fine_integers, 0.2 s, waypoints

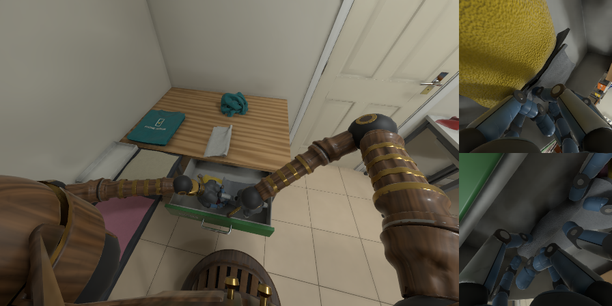R 458 -21 696, 34 -1 -94, 94 -3 34, 30, tips 0 -21 177, -26 0 114, 0 29 182, -60 0 179. L 461 106 694, 26 -58 -77, 94 -3 34, 5, tips 0 3 175, -26 0 114, -3 -21 183, -58 0 179. Base. Head 11 49. Camera 112 16 1485, 64 12 -76, 18 -98 0
45781,-2120,69567,20594,20028,3541,3036,0,-2145,17694,-2599,2,11353,4,2851,18210,-6016,2,17914,46149,10572,69394,18654,16256,-2546,452,0,325,17453,-2561,-5,11364,-250,-2087,18279,-5779,-6,17942,0,0,0,1844,8549

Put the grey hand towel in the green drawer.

45774,-2119,69572,20592,20029,3542,3899,0,-2649,17897,-2622,2,11384,4,3192,18209,-6020,2,17923,46140,10573,69399,18659,16255,-2545,0,0,2,17220,-2538,-6,11424,-1,-1136,17848,-5801,-6,17949,-22,-12,-1,1844,8549
